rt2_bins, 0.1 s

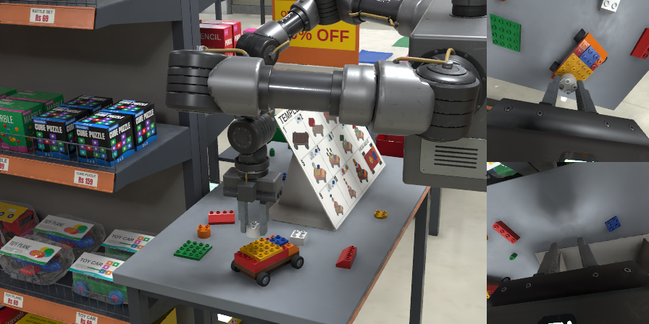R 546 -246 99, 0 0 -100, -7 -100 0, 37. L 432 122 108, 1 0 -100, -100 1 -1, 30. Base. Camera -15 1354 788, 33 -87 -38, -94 -34 -4

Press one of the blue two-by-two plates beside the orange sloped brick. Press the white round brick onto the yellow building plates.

0 127 106 127 127 128 109 170 126 127 123 128 128 128 255 128 128 128
